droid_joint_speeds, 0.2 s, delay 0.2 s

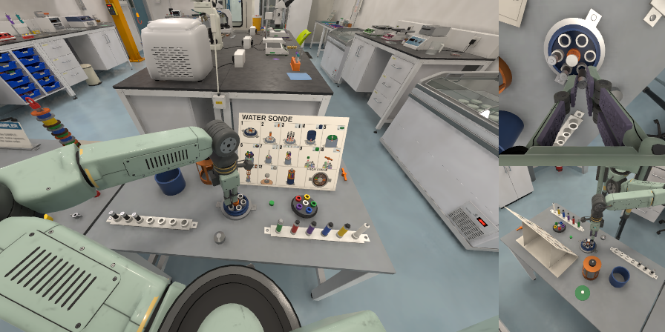R joints -64 110 84 133 72 81 10, 569 -33 101, 0 0 -100, -98 -20 0, 12. Torso joints 608. Base. Camera 235 -20 580, 68 -17 -71, -24 -97 0

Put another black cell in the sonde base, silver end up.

[0.03, -0.01, 0.07, 0.03, 0.09, -0.04, -0.05, 1.00, 0.000, 0.000, 0.000, 0.00]
